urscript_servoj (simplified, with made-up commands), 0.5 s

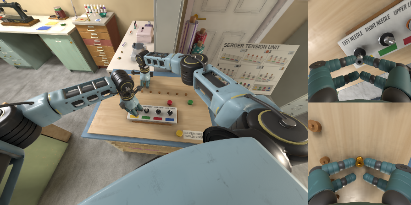R joints 80 20 -101 44 94 -74 56, 613 -216 8, -1 0 -100, 85 -53 0, 14, tips 19 -15 109, 19 16 109, -19 15 109, -19 -15 109. L joints 83 7 -95 89 -97 84 -70, 418 -51 71, 1 1 -100, -88 -47 -1, 9, tips 19 13 109, 19 -13 109, -19 -8 107, -19 8 107. Torso joints 726. Base. Head -27 56. Camera 118 -33 564, 50 -25 -83, -45 -89 0
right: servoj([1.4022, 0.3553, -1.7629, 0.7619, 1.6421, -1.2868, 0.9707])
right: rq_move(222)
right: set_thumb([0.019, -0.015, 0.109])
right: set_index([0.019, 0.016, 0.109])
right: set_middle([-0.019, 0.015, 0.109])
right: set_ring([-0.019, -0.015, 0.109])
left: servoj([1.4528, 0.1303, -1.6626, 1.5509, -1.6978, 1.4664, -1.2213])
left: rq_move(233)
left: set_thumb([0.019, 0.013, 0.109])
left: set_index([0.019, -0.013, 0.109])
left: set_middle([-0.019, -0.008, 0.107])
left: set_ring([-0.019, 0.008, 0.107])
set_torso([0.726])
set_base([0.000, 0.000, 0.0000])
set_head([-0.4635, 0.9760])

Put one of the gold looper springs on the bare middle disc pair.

right: servoj([1.4031, 0.3549, -1.7629, 0.7625, 1.6420, -1.2877, 0.9715])
right: rq_move(255)
right: set_thumb([0.019, -0.005, 0.103])
right: set_index([0.019, 0.002, 0.100])
right: set_middle([-0.019, 0.001, 0.100])
right: set_ring([-0.019, -0.002, 0.100])
left: servoj([1.4253, 0.1230, -1.6870, 1.5330, -1.7227, 1.4365, -1.2254])
left: rq_move(236)
